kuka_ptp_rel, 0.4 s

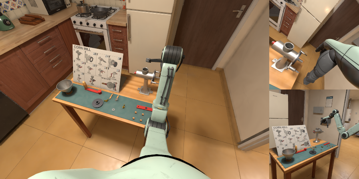R joints -16 38 114 -3 -107 -1, 682 184 256, 16 1 -99, 96 24 15, 82, tips 19 -13 147, 19 125 148, 8 52 90, -13 49 79. Torso joints 585. Base. Head 31 49. Camera 97 41 739, 56 34 -75, 52 -85 0

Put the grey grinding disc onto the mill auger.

PTP_REL {A1 -4.98, A2 -5.23, A3 7.34, A4 -1.92, A5 -1.19, A6 1.38}
GRIP(55.4)
SET_thumb({thumb_x 0.2, thumb_y 16.3, thumb_z 0.3})
SET_index({index_x 0.1, index_y -15.6, index_z 0.7})
